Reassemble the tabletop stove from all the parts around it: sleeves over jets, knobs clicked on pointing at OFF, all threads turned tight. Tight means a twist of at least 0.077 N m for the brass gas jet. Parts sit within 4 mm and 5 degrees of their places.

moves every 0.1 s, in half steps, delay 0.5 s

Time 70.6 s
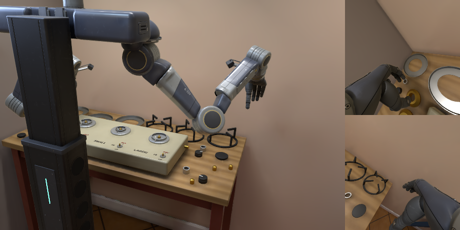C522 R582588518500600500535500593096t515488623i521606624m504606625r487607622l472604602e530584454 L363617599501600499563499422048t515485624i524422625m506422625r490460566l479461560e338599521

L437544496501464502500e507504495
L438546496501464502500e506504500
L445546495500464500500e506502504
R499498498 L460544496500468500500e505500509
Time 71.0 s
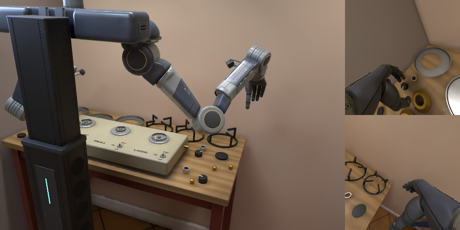C522 R582588518500600500535500593096t515488623i521606624m504606625r487607622l472604602e530584454 L351624599500600500580500440048t515485624i524422625m506422625r490460566l479461560e340601516

L475536497500476500500
L489518498
hold
hold
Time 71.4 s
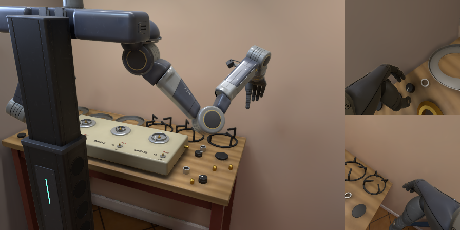C522 R582588518500600500535500593096t515488623i521606624m504606625r487607622l472604602e530584454 L335635598500600500595500467048t515485624i524422625m506422625r490460566l479461560e342603514

hold
hold
L499510496t500498500
L500520496t500492500i500504500m500503500r500500499l500500499
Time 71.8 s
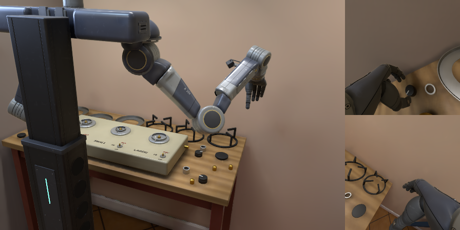C522 R582588518500600500535500593096t515488623i521606624m504606625r487607622l472604602e530584454 L331642598500600500598500481048t515485624i524422625m506422625r490460566l479461560e343603516

L500524496503498501500t500498500i500502500m500502500
L500524496t500492499i500505499m500504499
L499524496t500502500i500499500m500500501
L497524499i500499500r500500501l500500501
L499524498
L499522498
